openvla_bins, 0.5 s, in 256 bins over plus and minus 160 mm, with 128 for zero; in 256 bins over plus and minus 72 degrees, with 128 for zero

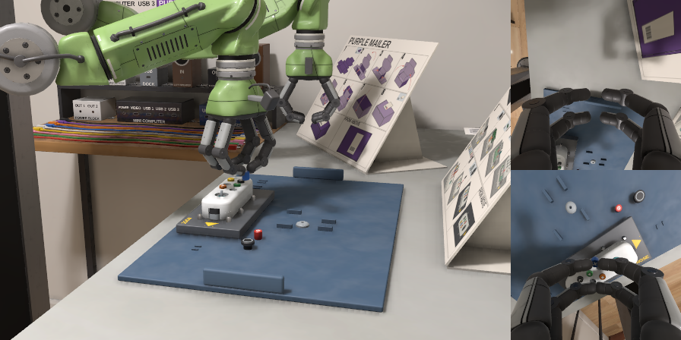R -27 5 973, 2 97 24, -74 17 -64, 6, tips 19 -11 131, 18 10 132, -18 6 129, -18 -6 129. L 107 -95 1245, 1 97 25, 100 2 -10, 14, tips 19 15 131, 18 -15 131, -18 -14 131, -18 14 130. Base. Camera 331, -1 -97 -25

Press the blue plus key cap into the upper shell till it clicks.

106 128 160 128 124 127 0 128 128 128 128 128 128 128 128 128 128 128 128 128 128 128 128 128 128 28 128 128 128 128 128 128 128 128 128 128 128 128 128 128 128
